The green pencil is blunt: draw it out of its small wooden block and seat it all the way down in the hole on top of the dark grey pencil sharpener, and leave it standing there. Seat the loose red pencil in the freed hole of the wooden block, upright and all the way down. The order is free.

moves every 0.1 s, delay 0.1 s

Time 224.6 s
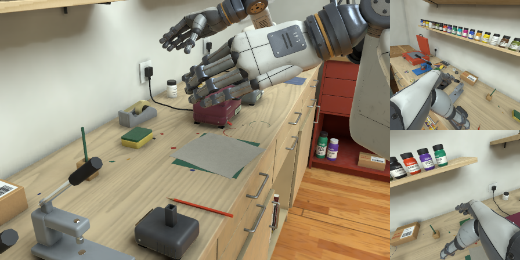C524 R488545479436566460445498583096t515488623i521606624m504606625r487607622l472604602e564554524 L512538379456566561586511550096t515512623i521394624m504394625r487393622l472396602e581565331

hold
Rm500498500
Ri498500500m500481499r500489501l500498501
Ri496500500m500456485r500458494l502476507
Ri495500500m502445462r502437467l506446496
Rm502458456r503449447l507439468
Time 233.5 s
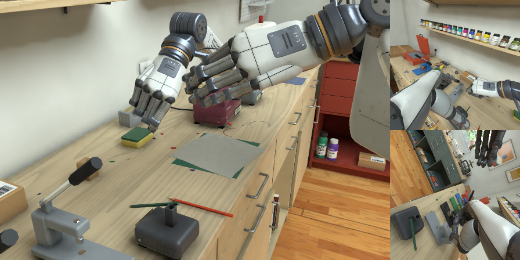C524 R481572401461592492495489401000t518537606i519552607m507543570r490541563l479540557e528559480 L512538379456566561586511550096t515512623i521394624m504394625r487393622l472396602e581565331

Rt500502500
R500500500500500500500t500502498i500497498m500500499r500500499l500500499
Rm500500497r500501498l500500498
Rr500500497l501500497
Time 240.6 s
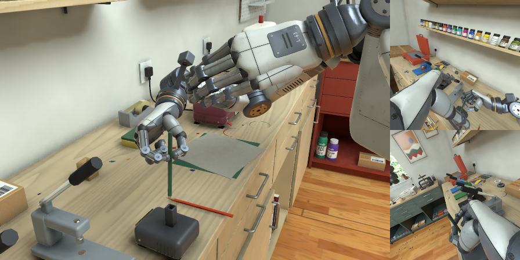C524 R490583392543552426413500450000t517535606i519553608m506544568r491541561l479540555e540580479 L512538379456566561586511550096t515512623i521394624m504394625r487393622l472396602e581565331

hold
hold
R500502501
R500504501
R500505501
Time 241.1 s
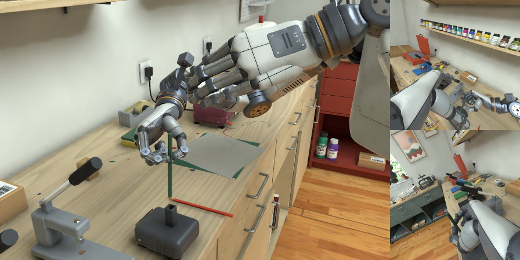C524 R490583392543552426413501450000t517535606i519553608m506544568r491541561l479540555e540580479 L512538379456566561586511550096t515512623i521394624m504394625r487393622l472396602e581565331

R500506500
R500506500
R500505501
R500505501
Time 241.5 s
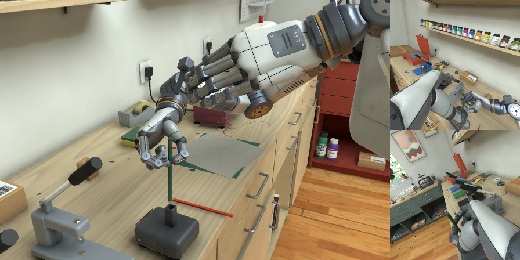C524 R490586392543552426413501450000t517535606i519553608m506544568r491541561l479540555e541581479 L512538379456566561586511550096t515512623i521394624m504394625r487393622l472396602e581565331

R500506500
R500506500
R500506500
R500505499
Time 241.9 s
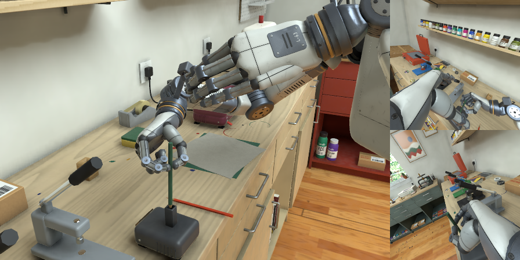C524 R490589392543553427413501450000t517535606i519553608m506544568r491541561l479540555e542582479 L512538379456566561586511550096t515512623i521394624m504394625r487393622l472396602e581565331

R500505499
R500506499501501499500
R500506499
R500506499501500500500t502502500r499500499
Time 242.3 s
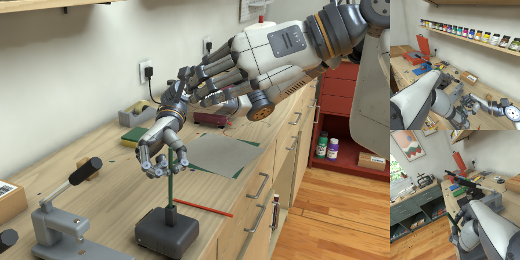C524 R491591392543553427413502450000t517535606i519553608m506544568r491541561l479540555e543582478 L512538379456566561586511550096t515512623i521394624m504394625r487393622l472396602e581565331

R500506499
R500505498
R500505498501500499500
R500506499
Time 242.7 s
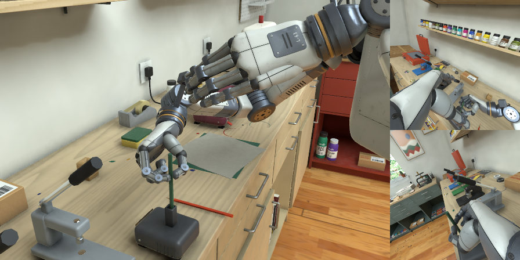C524 R491593391543553427413502450000t518535607i519553608m506544568r490541561l479540555e543583478 L512538379456566561586511550096t515512623i521394624m504394625r487393622l472396602e581565331

R500505499
R500505499501500500500
R500505499
R499504499
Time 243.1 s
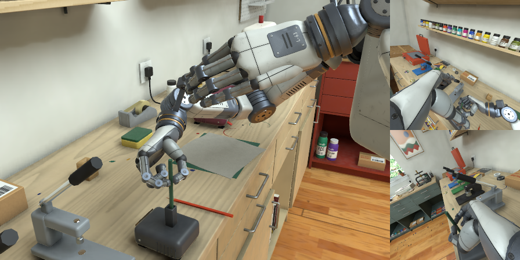C524 R491596391543554428413504450000t518535607i519553608m506544568r490541561l479540555e543583477 L512538379456566561586511550096t515512623i521394624m504394625r487393622l472396602e581565331

R499504499
R500503500
hold
hold
